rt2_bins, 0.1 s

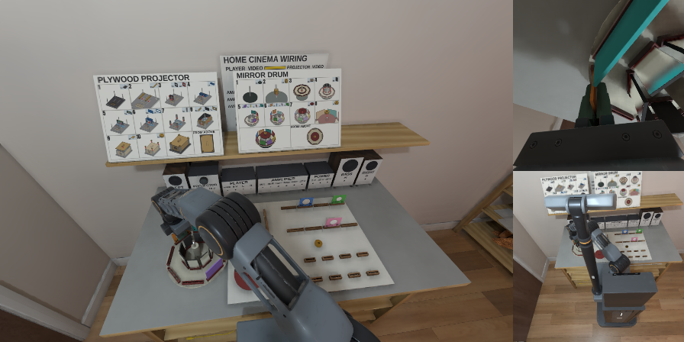R 473 401 89, 0 0 -100, -73 -68 -1, 2. Base. Head -6 39. Camera 25 158 740, 77 -8 -63, -10 -100 0

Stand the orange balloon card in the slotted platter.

0 128 128 128 128 128 128 208 128 128 128 128 128
